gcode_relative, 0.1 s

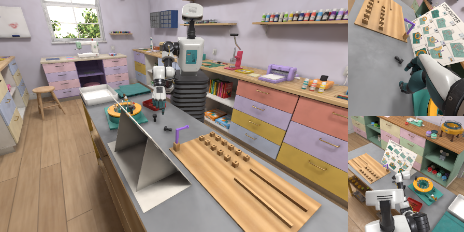R 605 -238 83, 0 3 -100, 100 -1 0, 22, tips 15 21 124, 15 73 126, 6 43 74, -10 40 66, -22 39 59. Base. Camera 1486 -239 504, -89 7 -46, 7 100 1

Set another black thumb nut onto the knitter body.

G91 G1 X14.6 Y1.4 Z2.3 A5.6 B-0.2 C-2.4 S21.6
